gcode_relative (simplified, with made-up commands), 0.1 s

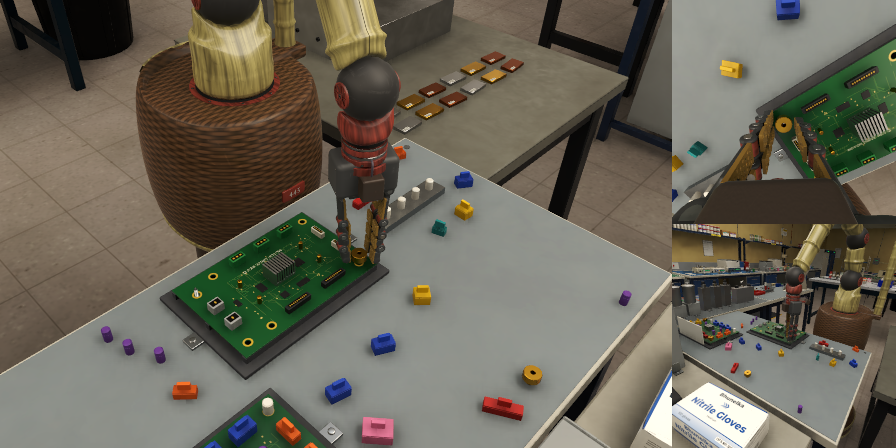R 506 -134 937, 0 0 -100, -49 -87 0, 31. Base. Camera 994 -690 1610, -53 55 -65, 71 70 1

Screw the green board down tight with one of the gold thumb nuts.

G91 G1 X0.0 Y0.0 Z0.0 A0.0 B0.0 C12.6 S30.9
